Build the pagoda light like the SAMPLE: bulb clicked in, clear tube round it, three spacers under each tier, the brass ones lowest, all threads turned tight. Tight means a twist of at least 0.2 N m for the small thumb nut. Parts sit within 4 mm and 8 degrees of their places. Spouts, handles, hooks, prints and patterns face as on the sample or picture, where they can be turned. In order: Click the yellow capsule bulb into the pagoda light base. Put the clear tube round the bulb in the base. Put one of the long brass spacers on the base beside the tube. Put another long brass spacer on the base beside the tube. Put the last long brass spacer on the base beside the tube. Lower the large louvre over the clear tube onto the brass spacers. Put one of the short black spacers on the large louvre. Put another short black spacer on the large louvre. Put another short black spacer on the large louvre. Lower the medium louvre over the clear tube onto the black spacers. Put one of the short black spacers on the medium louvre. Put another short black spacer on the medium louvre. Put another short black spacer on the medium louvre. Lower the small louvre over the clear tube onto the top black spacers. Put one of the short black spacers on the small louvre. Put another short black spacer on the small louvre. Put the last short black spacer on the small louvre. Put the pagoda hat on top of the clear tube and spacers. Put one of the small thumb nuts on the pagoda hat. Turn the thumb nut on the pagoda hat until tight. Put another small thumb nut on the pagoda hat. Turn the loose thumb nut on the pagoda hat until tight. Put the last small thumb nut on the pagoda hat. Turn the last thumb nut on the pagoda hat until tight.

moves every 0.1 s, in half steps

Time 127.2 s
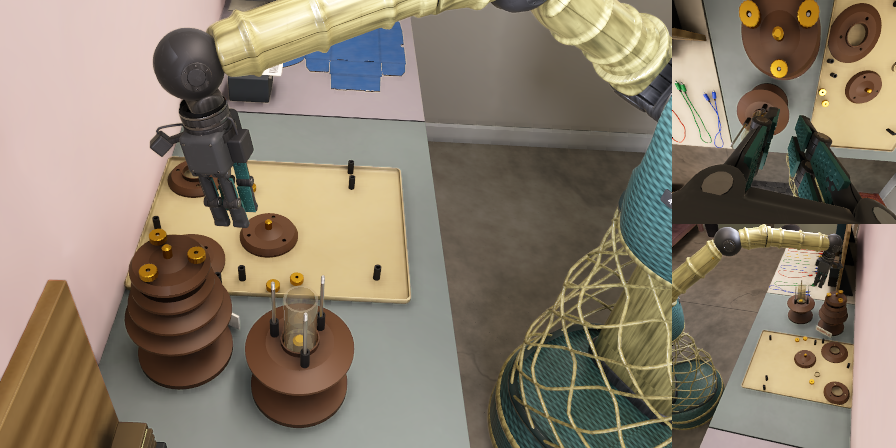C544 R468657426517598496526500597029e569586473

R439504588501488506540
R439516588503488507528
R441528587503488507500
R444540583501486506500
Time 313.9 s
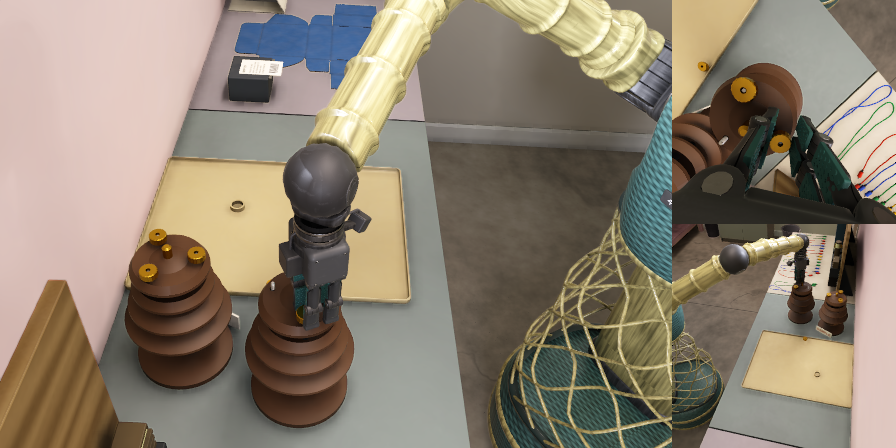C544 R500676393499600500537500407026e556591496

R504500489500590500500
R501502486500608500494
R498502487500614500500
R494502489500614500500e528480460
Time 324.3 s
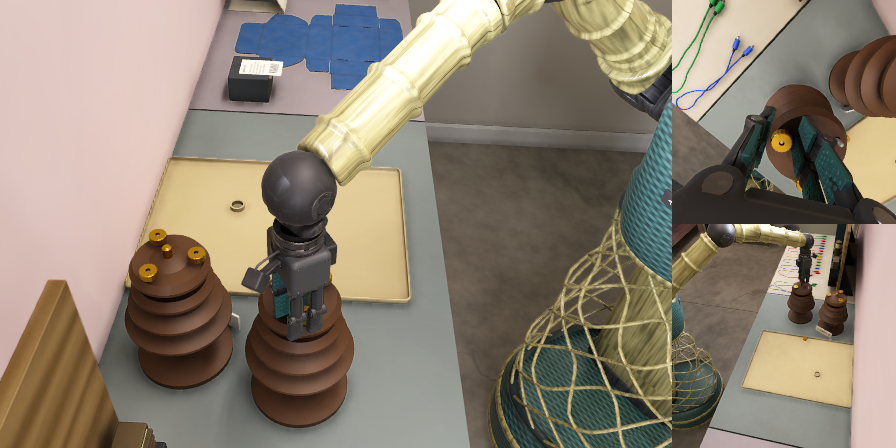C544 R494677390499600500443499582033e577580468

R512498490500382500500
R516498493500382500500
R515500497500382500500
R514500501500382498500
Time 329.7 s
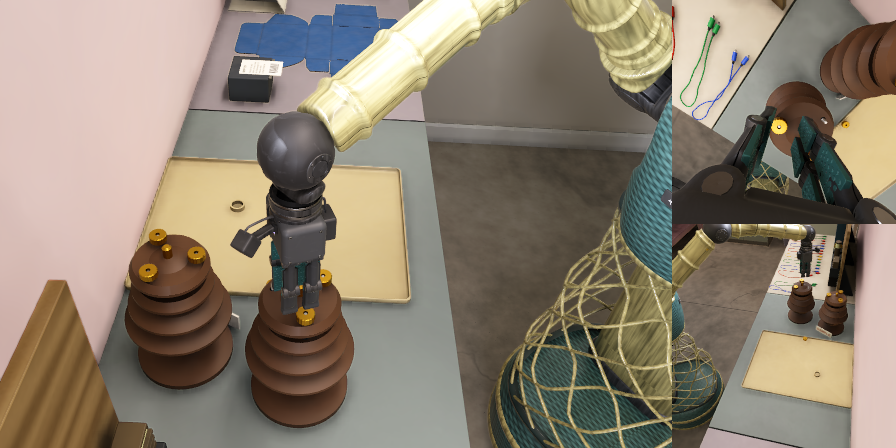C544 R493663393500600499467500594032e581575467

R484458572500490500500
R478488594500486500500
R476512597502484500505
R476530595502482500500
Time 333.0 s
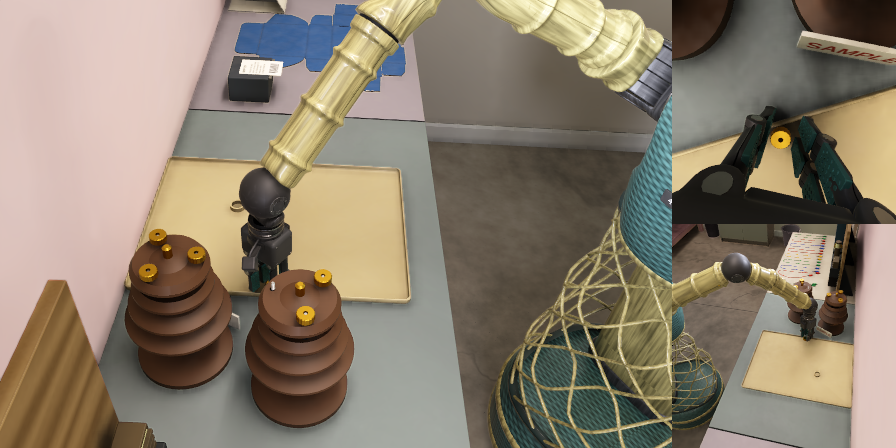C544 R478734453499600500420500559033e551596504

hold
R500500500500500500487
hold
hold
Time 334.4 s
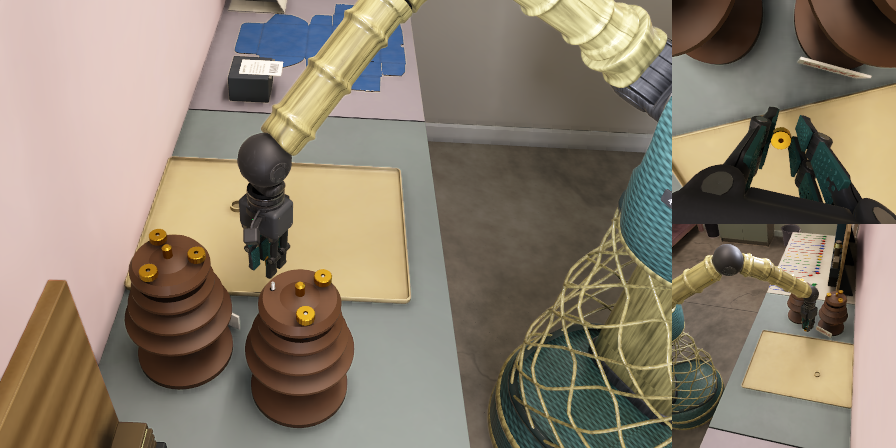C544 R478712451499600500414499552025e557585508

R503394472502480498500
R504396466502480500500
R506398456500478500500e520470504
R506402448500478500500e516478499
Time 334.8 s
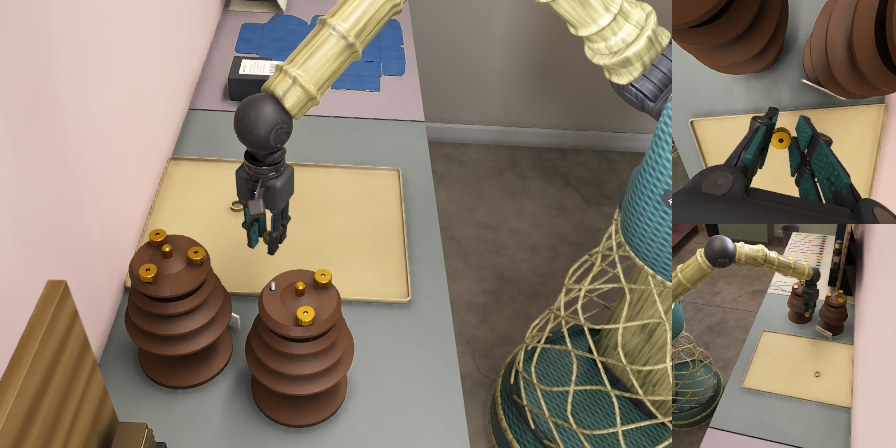C544 R479690443499600500407499537025e562577509

R507410440500478500500
R509416430500478500500
R511424423500478498500
R512432415500478500500
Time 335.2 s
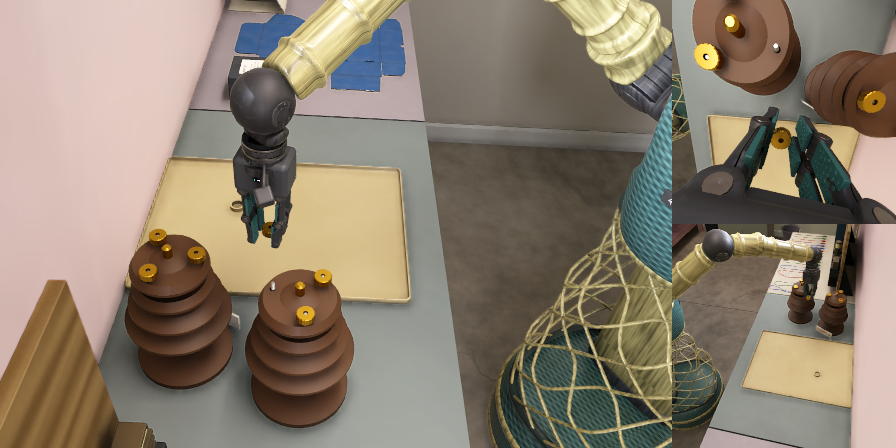C544 R481672428500600500402500521025e566574504

R512444407500480500500
R512458403500482500500
R512484405500484500500
R510510416498488500500
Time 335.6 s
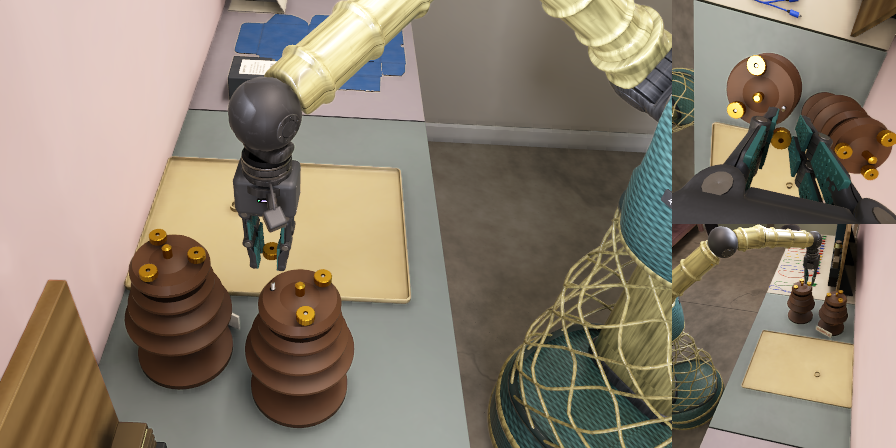C544 R484665407500600501400500508025e567578490

R506526448498492500500
R501528482
R502518498
R502508502
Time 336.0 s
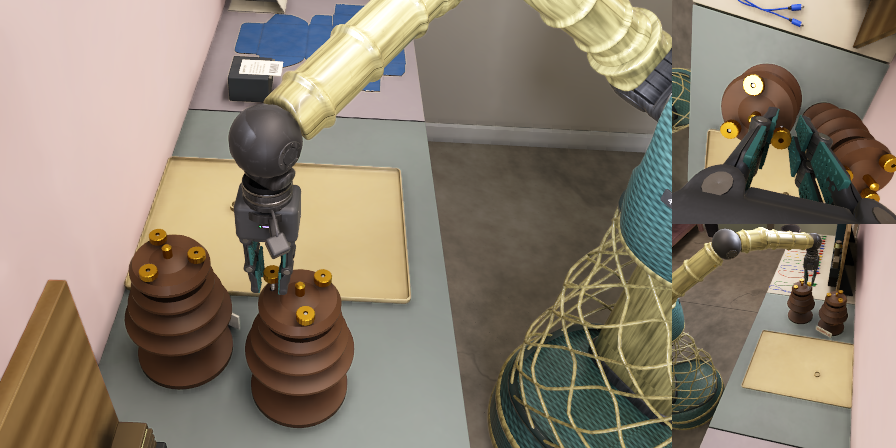C544 R484670403500600500400500506025e566582485

hold
hold
hold
hold
R500500498
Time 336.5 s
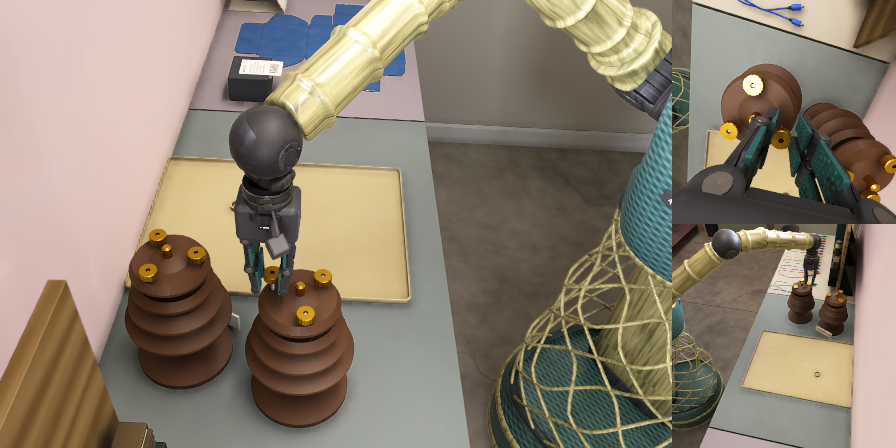C544 R484670403500600500400500506025e566582485

R500506498
R500508498
R502510500
R502508500
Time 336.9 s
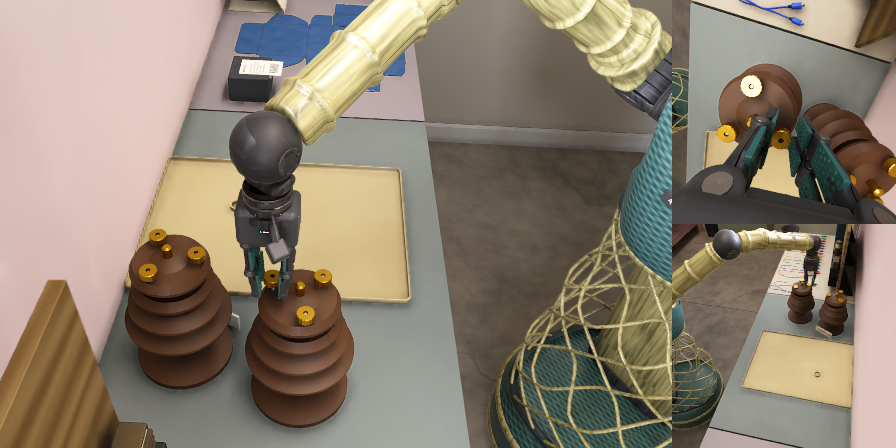C544 R484672403500600500400500506025e565582485

R500508500
R500510498
R500510498
R500510500500500502500
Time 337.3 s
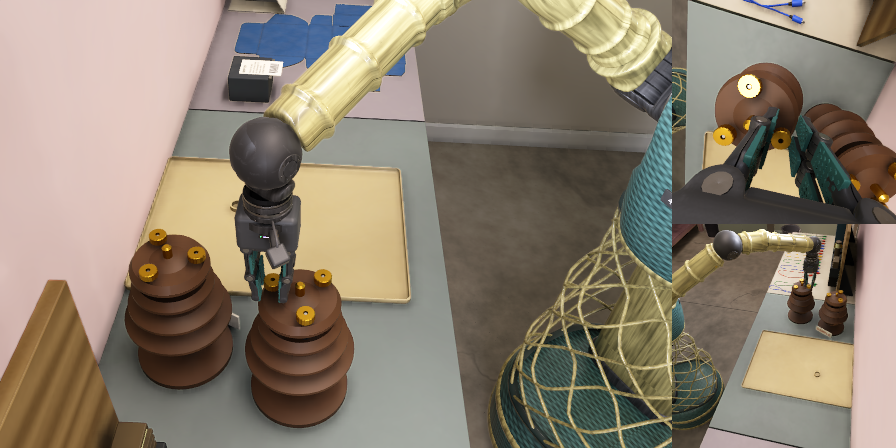C544 R484674403500600500400500506025e565583484

R500508498
R500510498
hold
R500500500
hold
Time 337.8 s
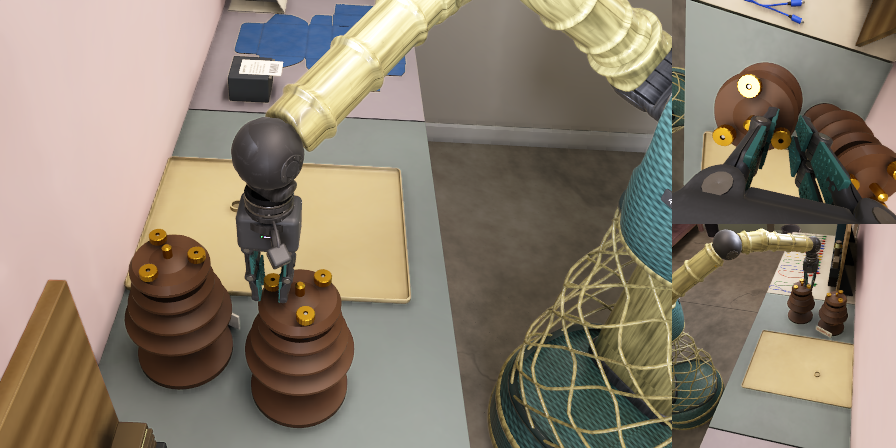C544 R484674403499600500400499506025e565583484

hold
hold
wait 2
R500502498500510500500
R498502500500526500500
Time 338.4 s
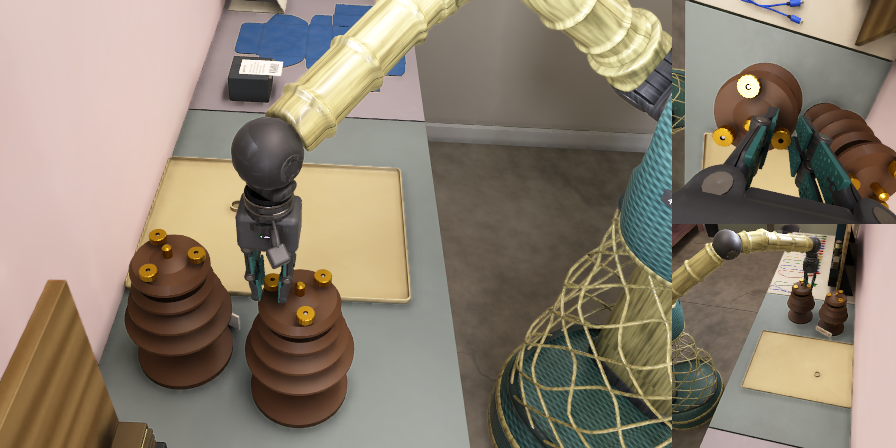C544 R484674403499600500400499509025e565583484

R494502501500562500500
R489502504500598500500
R489502506500614500500
R490502508500618500500
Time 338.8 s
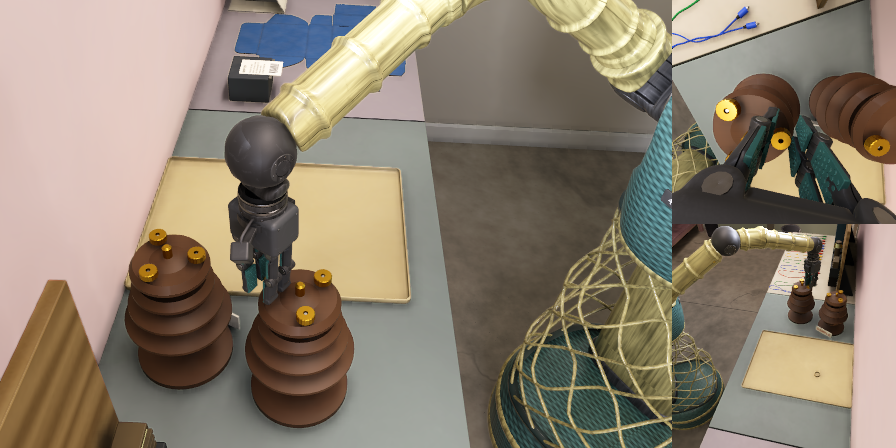C544 R482674404500600500425500566025e569581478

R492502511500620500500
R495502513500620502500
R497502514502618502500
R502502513502618500500e529492463
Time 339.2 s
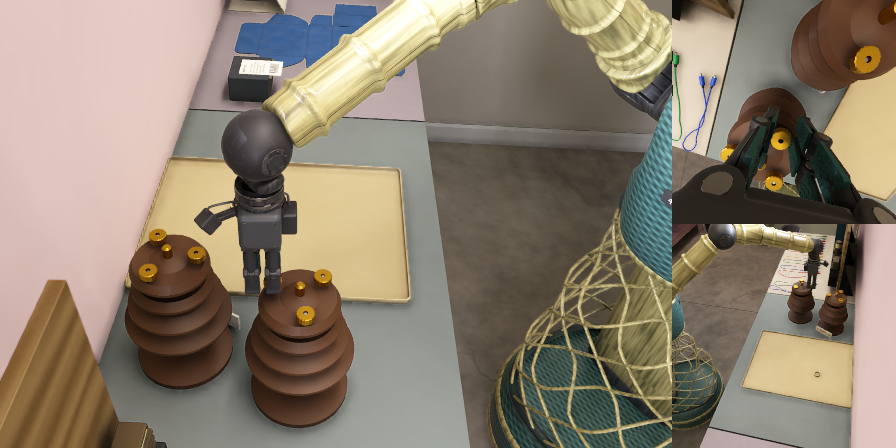C544 R481674406500600499505501600025e576579470

R504502513502618500500
R506502511500618500500
R510502510502620500500
R511502506502618500500
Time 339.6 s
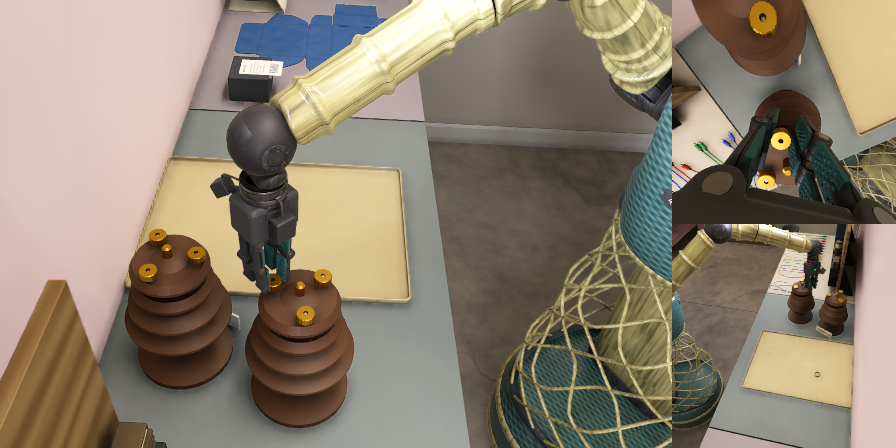C544 R482674409499600499581501558025e583577462

R513502505502618500500
R512504502500610500510
R506504499500560500508
R500504500502500498500
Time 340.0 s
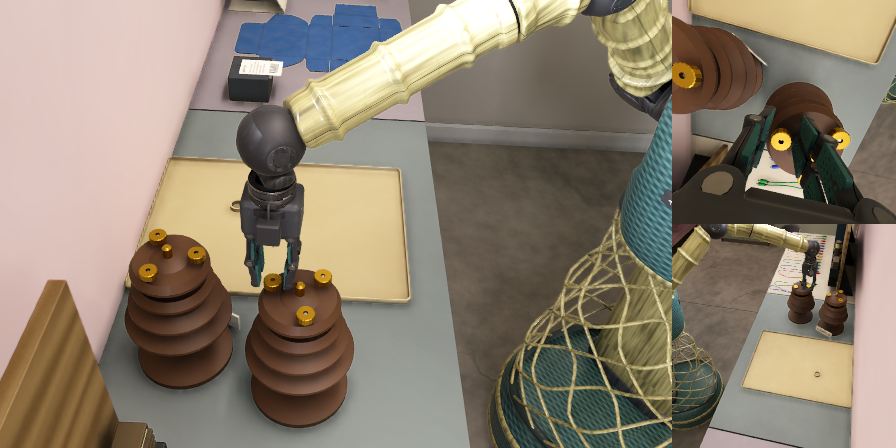C544 R485675409499600499600501491033e590578453

R494502501502442498500
R488502500500402500500
R487500495500384500500
R489500492500380500500
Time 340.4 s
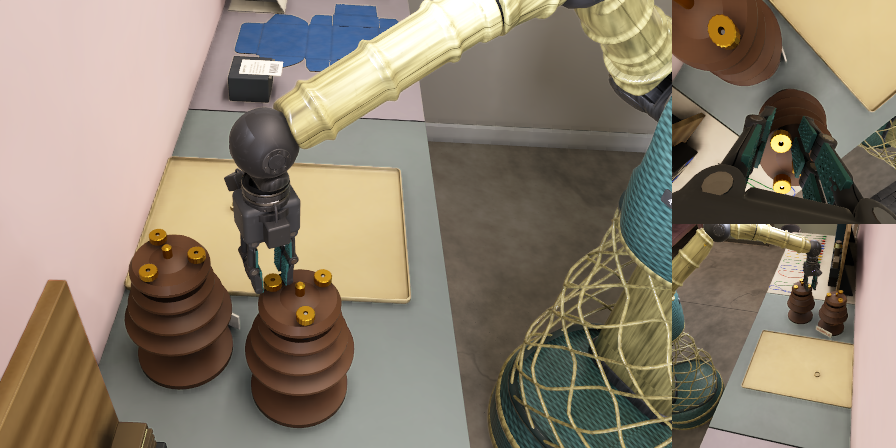C544 R482675409500600500586500551033e584578460

R492500488500382500500
R494502487500382500500
R494502487500382500500
R498502487500382500500
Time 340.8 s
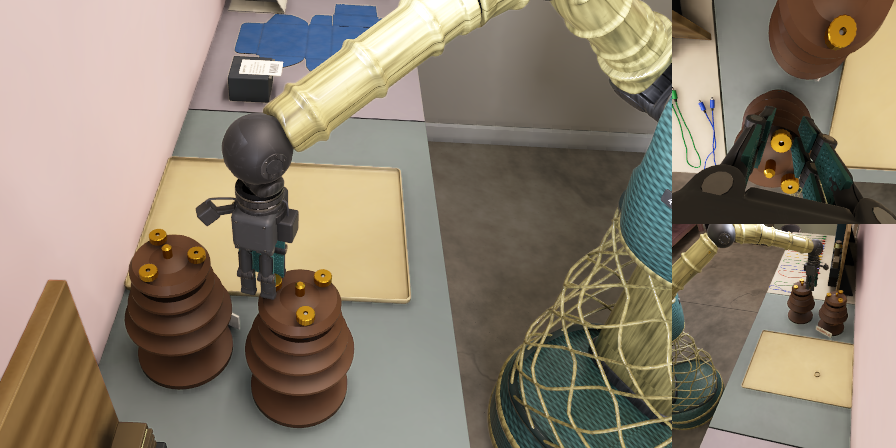C544 R481676407500600500514500599033e576579469

R503502486500382500500e466510542
R507500485500382500500
R508500487500382500500
R510500490500382500500
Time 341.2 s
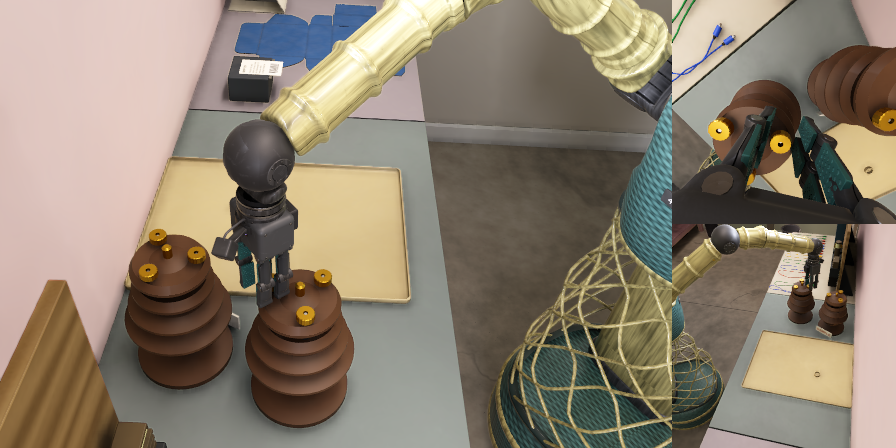C544 R481676404499600500432499573033e569582477

R514500492500382500500
R513500496500392500488
R508498500500440500500
R502500498500498500500
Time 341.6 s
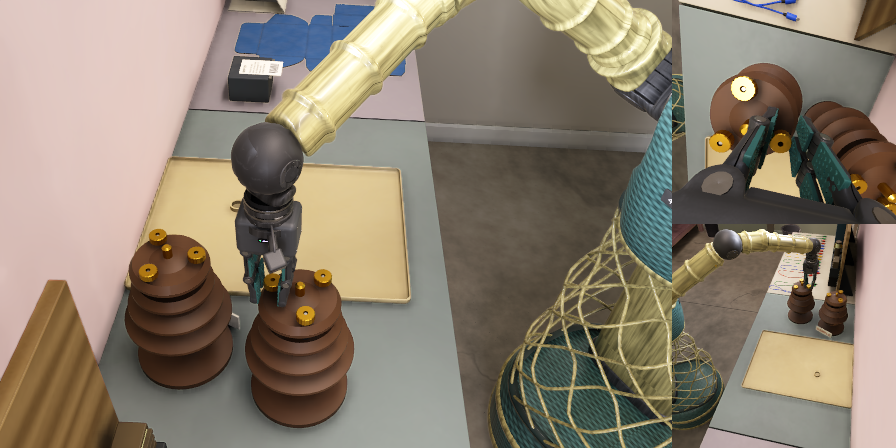C544 R484676403499600500401499511026e565583484

R494500501500558500500
R489500504498600500500
R489500506500616500494e520494467
R490500508500620500500
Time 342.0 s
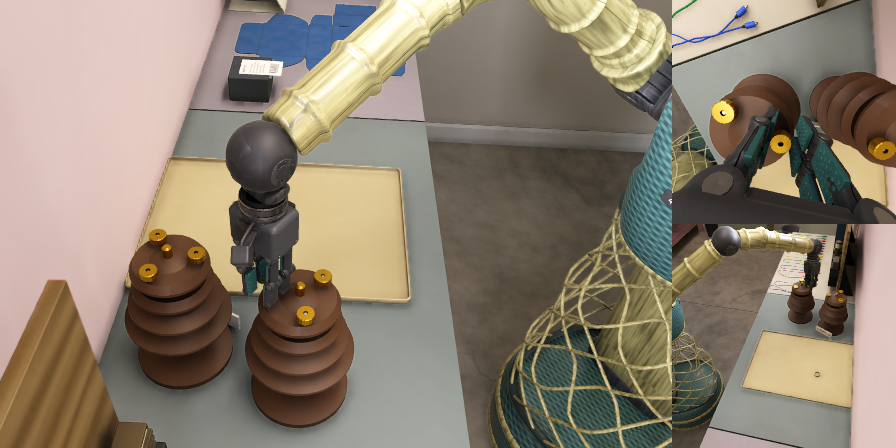C544 R482676404500600500426500567026e569582478

R492500511500618500500
R495500513500618500500
R497500514502618500500
R501500514502618500500
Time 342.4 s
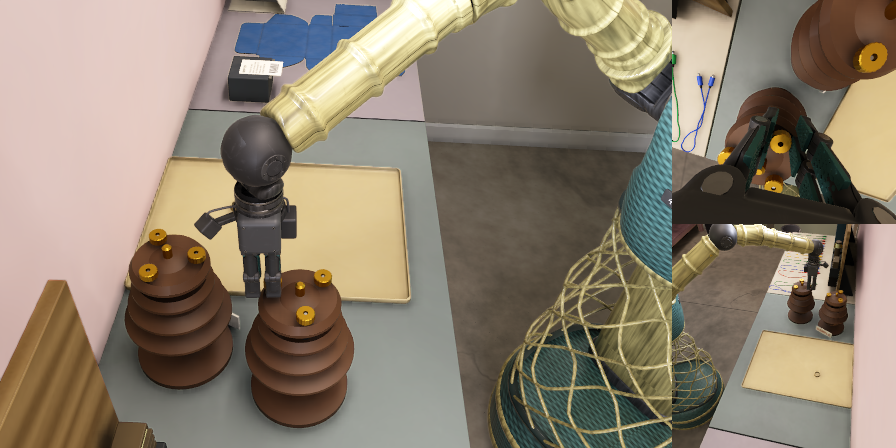C544 R481676406500600500506500600026e575580471

R504500513502618502500
R506500511502618500500
R508500510502618500500
R511500508502618500500
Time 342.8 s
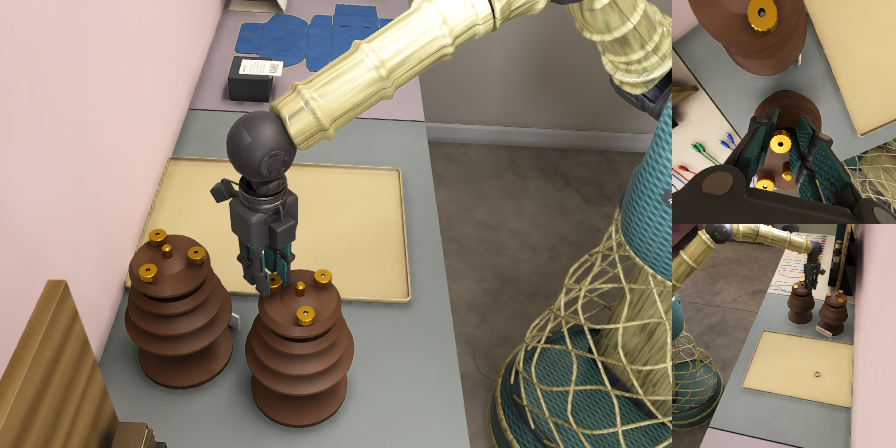C544 R482676409500600500581500559026e583578462

R513500505502620500500
R512500502502610500510
R506500499500560500507
R500500500500500500500
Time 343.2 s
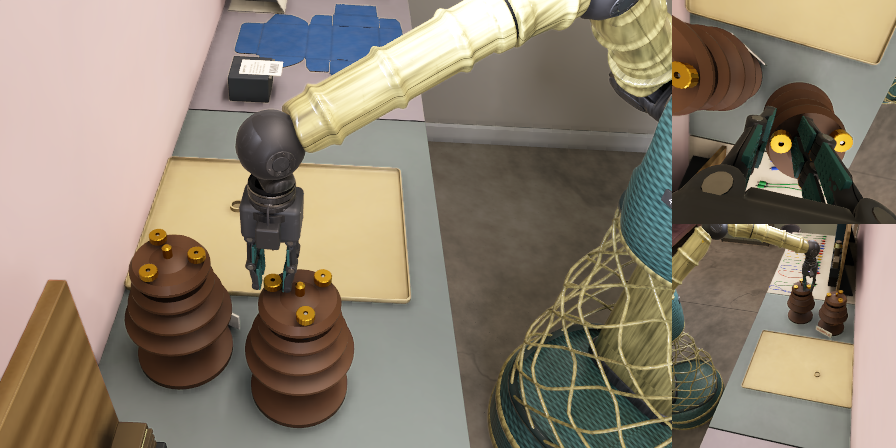C544 R484676409499600500600501491033e590578453

R494500501502442500500
R488498500502402500500
R489498496500386500500e457498553
R489500492500382500500e457502553
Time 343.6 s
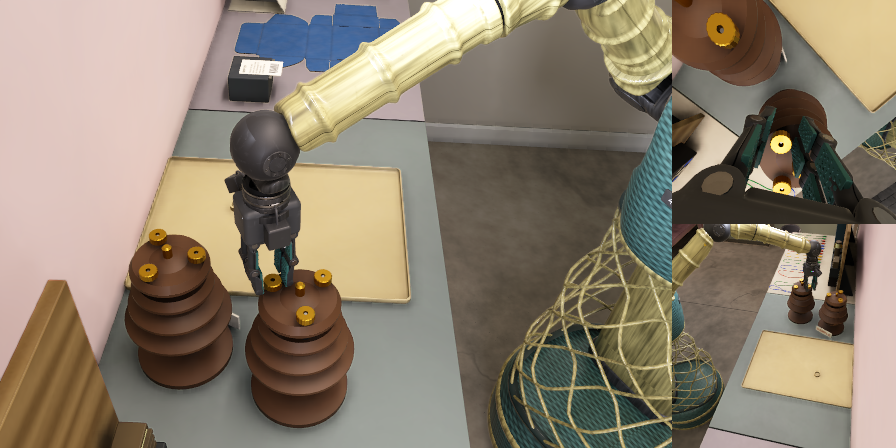C544 R482676409499600500586500551033e584578460

R490498490500382500500e461506546
R494498487500380500500e462508542
R497500485500382500500e464510540
R499502486500382500500e466512538
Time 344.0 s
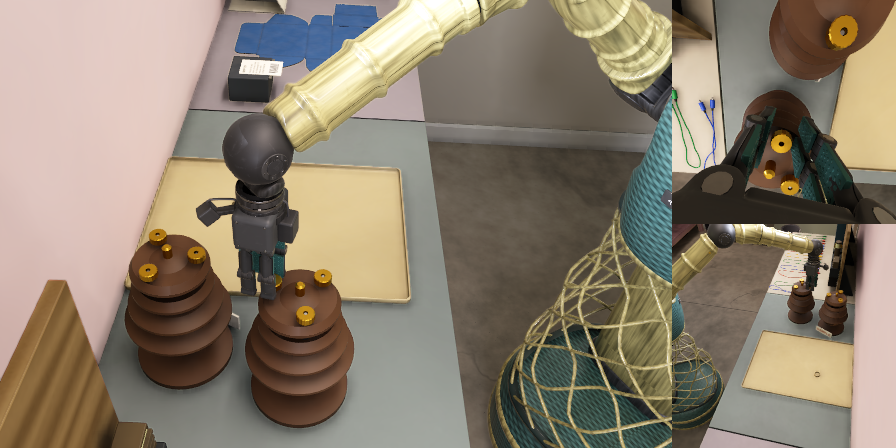C544 R481676406499600500514500599033e576579470

R503500486500382500500e469510537
R507498487500382500500e471510535
R508498487500382500500e473510536
R510500490500382500500e473510536
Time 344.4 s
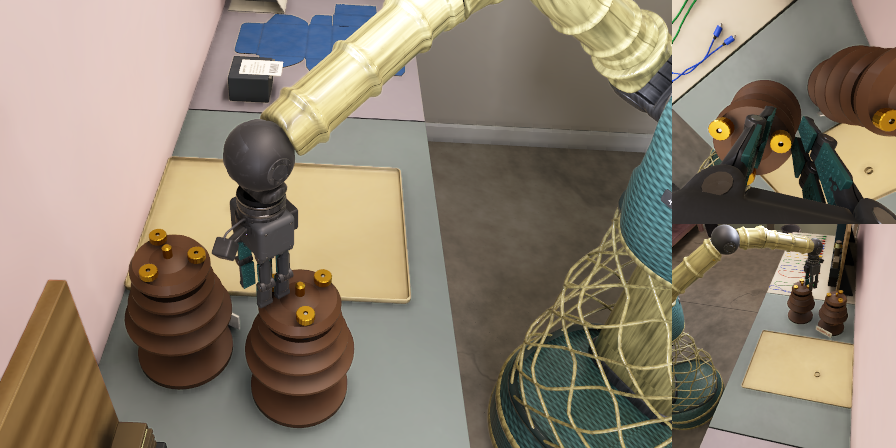C544 R481676404499600500440500580033e569582478

R514500492500382500500e475510538
R515500497500392500488
R508498500500440500500
R500498500500500500500
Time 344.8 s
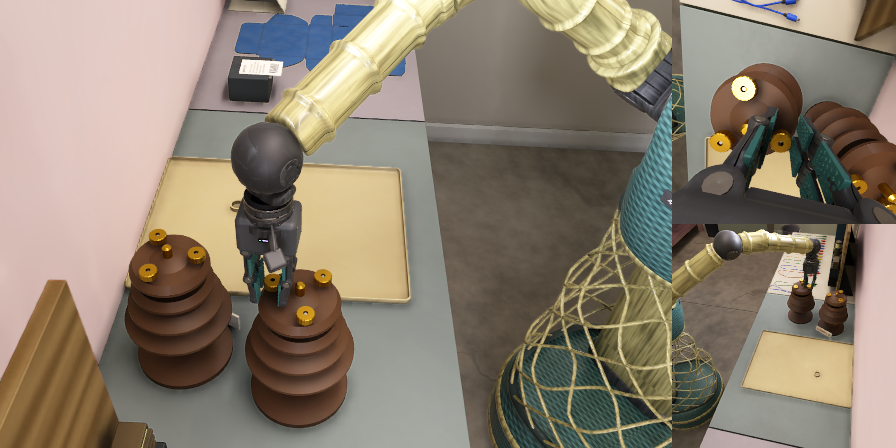C544 R484676403499600500401499511026e565583484

R494500501500558500500
R489500502500598500500
R489500506500614500494
R490500508500618500500
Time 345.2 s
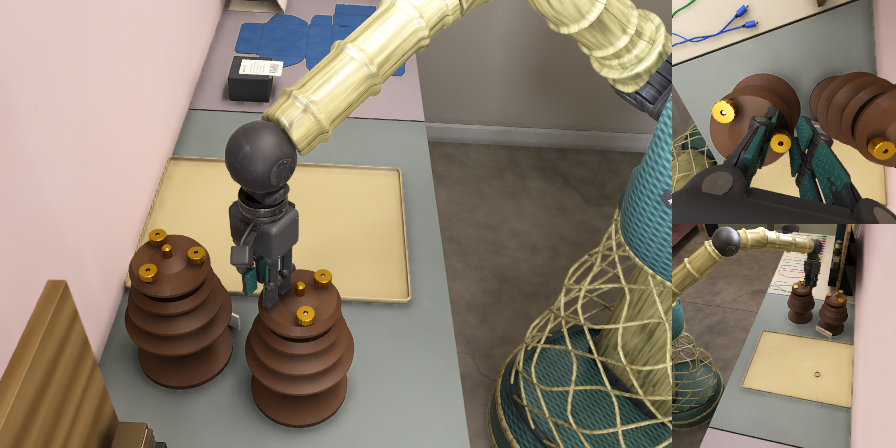C544 R482676404500600500426500567026e569582478

R492500511500618500500
R493500513500618502500e527488466
R497500514502618502500e529488467
R499500514502618500500e532490461
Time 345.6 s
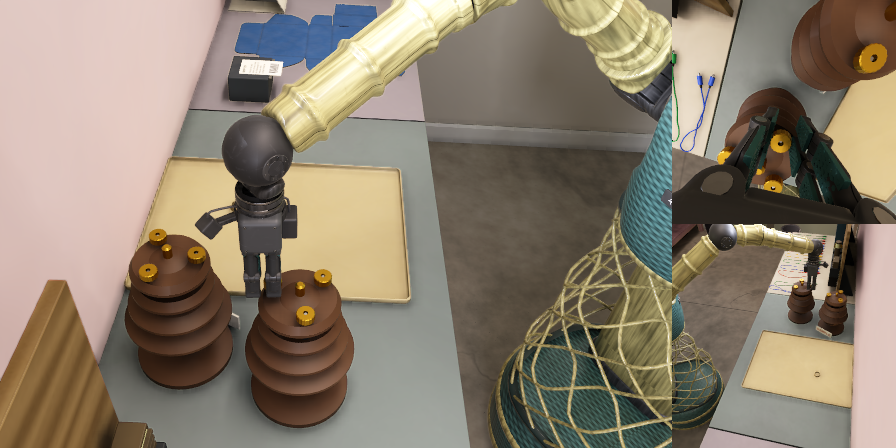C544 R481676406499600500505500600026e575580471

R504500513500620500500
R506500511502620500500
R508500510502618500500
R511500508502618500500
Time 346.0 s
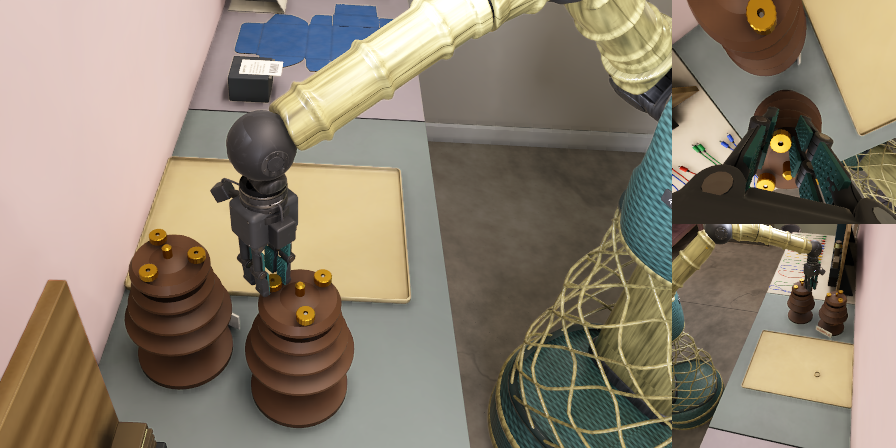C544 R482676409500600500581500558026e582578462

R513500505502618500500
R512500502502610500500
R508500500500570500500
R502500500
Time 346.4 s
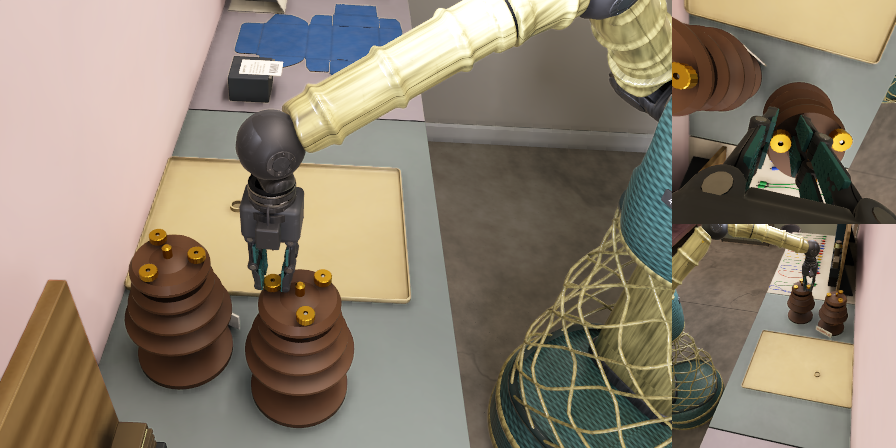C544 R485676410499600500599501488026e590578453

hold
hold
R500500500500500500500
hold
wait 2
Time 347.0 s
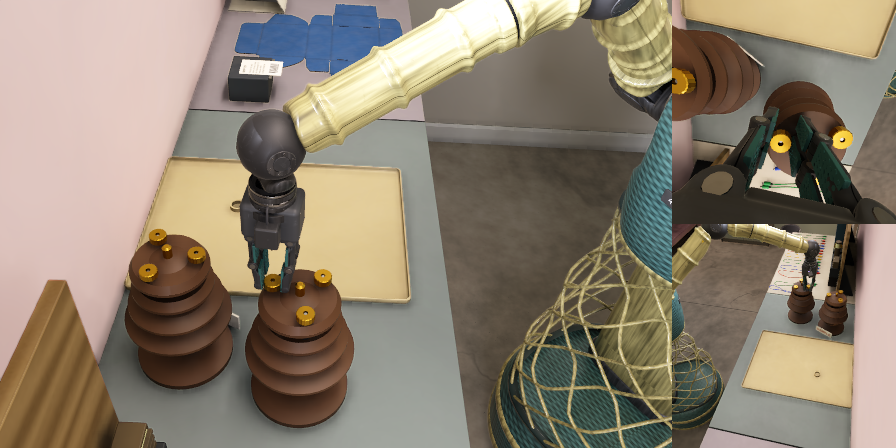C544 R485676410499600500599500487026e590578453

R500500500500490500510
R498500500502476500507
R492500500502438500500
R488500498500402500500
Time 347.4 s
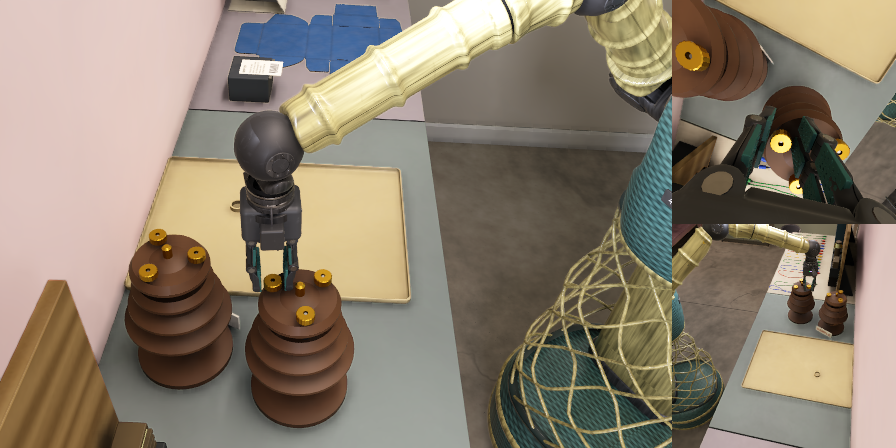C544 R484676409499600501598501520033e588578455

R489500496500386500500
R489498494500382500500
R490498488500382500500
R494500487500382500500
